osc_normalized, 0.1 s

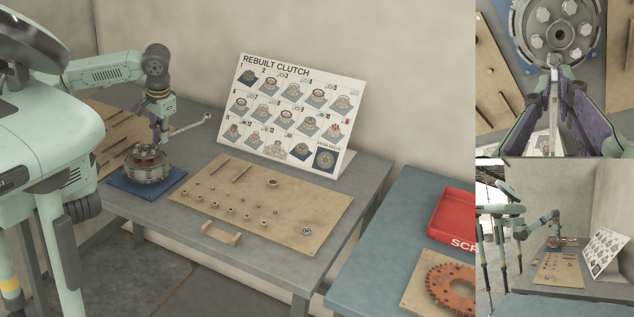R 599 80 122, 12 11 -99, 12 99 13, 10. Base. Camera -301 -855 856, 68 50 -53, 61 -79 3

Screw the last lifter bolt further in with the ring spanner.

[0.004, -0.002, 0.019, -0.003, 0.008, -0.031, 1.00, 0.000, 0.000, 0.000]
